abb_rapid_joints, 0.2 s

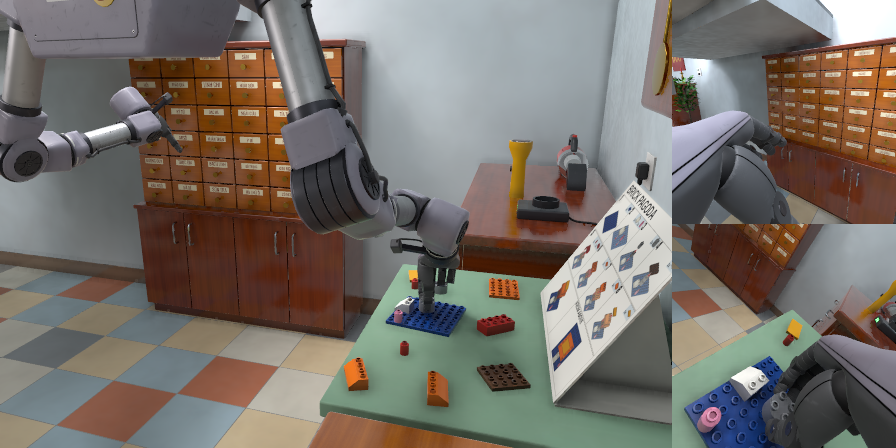R joints -20 23 97 40 -42 -27, 350 -359 36, 1 3 -100, 94 35 2, 24, tips 15 27 124, 22 65 125, 5 66 125, -12 43 55, -28 40 51. L joints -9 24 110 -22 -48 92, 511 436 294, 66 -9 -75, -46 -83 -30, 96, tips 15 12 123, 26 -105 124, 5 -106 125, -16 -106 122, -40 -102 103. Torso joints 650. Base. Camera -622 -661 496, 85 44 -29, 46 -89 -1
T_ROB_R: MoveAbsJ [-19.7,23.2,97.0,40.2,-41.6,-26.7], vmax, fine, tool0;
T_ROB_R: g_MoveTo 23.7;
T_ROB_R: Set_thumb [14.5,26.7,124.1];
T_ROB_R: Set_index [22.1,65.3,125.3];
T_ROB_R: Set_middle [5.0,65.5,124.8];
T_ROB_R: Set_ring [-11.8,42.7,55.5];
T_ROB_R: Set_little [-27.7,40.1,50.9];
T_ROB_L: MoveAbsJ [-9.5,23.8,109.5,-22.0,-47.9,91.5], vmax, fine, tool0;
T_ROB_L: g_MoveTo 96.0;
T_ROB_L: Set_thumb [15.0,12.0,123.1];
T_ROB_L: Set_index [25.9,-105.4,124.4];
T_ROB_L: Set_middle [5.0,-106.2,125.3];
T_ROB_L: Set_ring [-16.1,-106.4,121.7];
T_ROB_L: Set_little [-39.7,-102.0,103.2];
Set_torso [650.0];
Set_base [0.0,0.0,0.0];

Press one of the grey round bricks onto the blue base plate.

T_ROB_R: MoveAbsJ [-19.2,23.2,95.3,42.1,-40.6,-28.2], vmax, fine, tool0;
T_ROB_R: g_MoveTo 8.7;
T_ROB_R: Set_thumb [18.5,56.7,113.1];
T_ROB_R: Set_index [21.1,48.4,119.5];
T_ROB_R: Set_middle [5.0,51.5,118.8];
T_ROB_R: Set_ring [-11.6,42.2,55.7];
T_ROB_R: Set_little [-27.5,40.2,50.8];
Set_base [0.0,-0.1,0.0];
